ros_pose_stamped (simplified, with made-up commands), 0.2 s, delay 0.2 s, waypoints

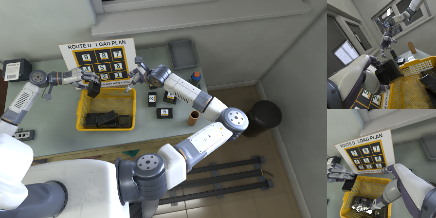R 516 -163 224, -12 78 -61, 90 -17 -40, 96, tips 15 -12 123, 23 106 124, 6 106 125, -10 40 66, -21 39 59. L 551 18 189, -5 -60 -80, -15 79 -59, 53, tips 15 -12 124, 24 -80 125, 6 -80 125, -10 -42 56, -22 -42 51. Base. Camera 46 -255 1052, 35 -6 -93, -15 -99 1
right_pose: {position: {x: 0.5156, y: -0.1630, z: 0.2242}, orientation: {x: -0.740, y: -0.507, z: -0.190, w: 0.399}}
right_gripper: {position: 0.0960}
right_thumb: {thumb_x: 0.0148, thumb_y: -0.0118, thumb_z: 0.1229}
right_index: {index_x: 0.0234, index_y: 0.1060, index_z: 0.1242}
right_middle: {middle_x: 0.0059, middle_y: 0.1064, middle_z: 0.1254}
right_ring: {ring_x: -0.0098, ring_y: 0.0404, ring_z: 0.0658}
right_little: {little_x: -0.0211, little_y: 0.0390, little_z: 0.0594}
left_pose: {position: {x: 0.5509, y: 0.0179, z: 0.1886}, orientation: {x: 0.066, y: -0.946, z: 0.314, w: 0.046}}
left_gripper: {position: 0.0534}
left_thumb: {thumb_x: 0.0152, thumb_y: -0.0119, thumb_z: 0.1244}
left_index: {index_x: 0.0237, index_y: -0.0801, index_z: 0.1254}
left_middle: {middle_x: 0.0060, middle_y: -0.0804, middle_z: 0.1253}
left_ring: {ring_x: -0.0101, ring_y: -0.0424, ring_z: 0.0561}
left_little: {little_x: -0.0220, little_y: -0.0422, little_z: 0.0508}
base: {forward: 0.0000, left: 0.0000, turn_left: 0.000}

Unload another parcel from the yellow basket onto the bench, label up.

right_pose: {position: {x: 0.5301, y: -0.1349, z: 0.2442}, orientation: {x: -0.707, y: -0.459, z: -0.241, w: 0.482}}
right_thumb: {thumb_x: 0.0148, thumb_y: -0.0122, thumb_z: 0.1235}
right_index: {index_x: 0.0233, index_y: 0.1060, index_z: 0.1243}
right_middle: {middle_x: 0.0059, middle_y: 0.1066, middle_z: 0.1254}
right_ring: {ring_x: -0.0099, ring_y: 0.0403, ring_z: 0.0657}
right_little: {little_x: -0.0216, little_y: 0.0391, little_z: 0.0590}
left_pose: {position: {x: 0.5585, y: 0.0016, z: 0.2136}, orientation: {x: 0.124, y: -0.888, z: 0.433, w: 0.095}}
left_gripper: {position: 0.0396}
left_thumb: {thumb_x: 0.0171, thumb_y: -0.0382, thumb_z: 0.1195}
left_index: {index_x: 0.0226, index_y: -0.0658, index_z: 0.1234}
left_middle: {middle_x: 0.0055, middle_y: -0.0660, middle_z: 0.1222}
left_ring: {ring_x: -0.0102, ring_y: -0.0426, ring_z: 0.0559}
left_little: {little_x: -0.0215, little_y: -0.0417, little_z: 0.0511}
base: {forward: 0.0000, left: -0.0004, turn_left: 0.000}
